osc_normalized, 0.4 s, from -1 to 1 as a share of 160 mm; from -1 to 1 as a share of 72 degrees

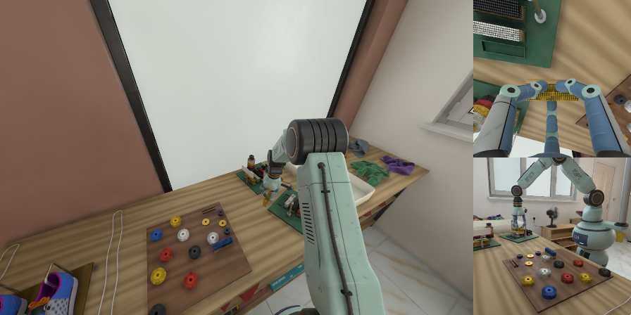R 476 -232 123, -1 1 -100, 0 100 1, 21, tips 0 -17 145, 14 7 144, -21 11 147. Base. Camera 48 172 780, 73 -36 -58, -44 -90 0

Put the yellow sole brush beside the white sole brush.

[0.066, -0.581, -0.003, 0.001, 0.000, -0.099, 0.91, 0.000, 0.000, 0.000, 0.014, -0.021, 0.004, 0.001, 0.015, 0.001, 0.000, 0.000, 0.000]
